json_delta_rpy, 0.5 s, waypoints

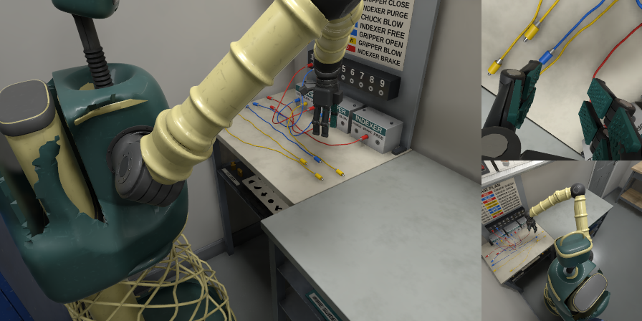R 669 -96 991, 1 0 -100, 89 46 1, 57. Base. Camera -24 -911 1585, 35 75 -56, 88 -47 -9

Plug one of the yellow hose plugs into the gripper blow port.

{"arm": {"position": {"x": -77.4, "y": 29.3, "z": -41.6}, "rotation": {"roll": 0.1, "pitch": 0.5, "yaw": -26.6}}}
